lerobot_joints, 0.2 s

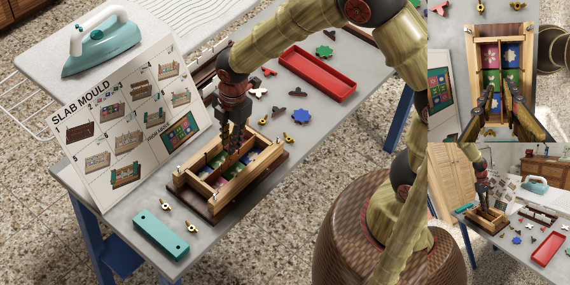R joints -8 4 37 105 0 34 -82, 493 69 964, 1 0 -100, -100 -1 -1, 20. Torso joints 262. Base. Camera -156 816 2207, 43 -45 -78, -73 -69 0
{"j1.pos": -8.4, "j2.pos": 3.7, "j3.pos": 37.0, "j4.pos": 104.5, "j5.pos": -0.3, "j6.pos": 34.0, "j7.pos": -81.9, "grip.pos": 15, "t1.pos": 261.8, "forward.pos": 0.0, "left.pos": 0.0, "turn_left.pos": 0.0}

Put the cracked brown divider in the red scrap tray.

{"j1.pos": -9.0, "j2.pos": 4.2, "j3.pos": 37.6, "j4.pos": 104.6, "j5.pos": 0.8, "j6.pos": 33.2, "j7.pos": -82.2, "grip.pos": 15, "t1.pos": 261.8, "forward.pos": 0.0, "left.pos": 0.0, "turn_left.pos": 0.0}
